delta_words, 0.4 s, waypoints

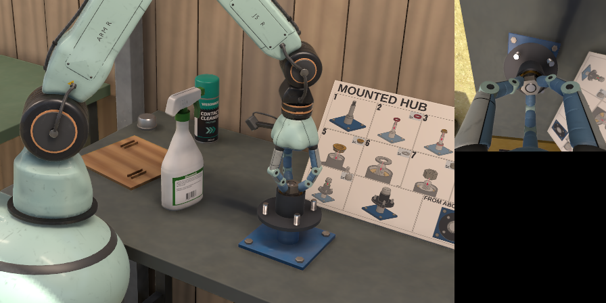R 147 714 1353, -1 100 0, 79 1 62, 24, tips 0 -19 146, 18 10 146, -18 11 146. Base. Camera 856, 1 43 90, 100 -2 0

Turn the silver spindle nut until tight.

R up 1 cw 48 close 14t500521489i475487485m525484484 B499501500
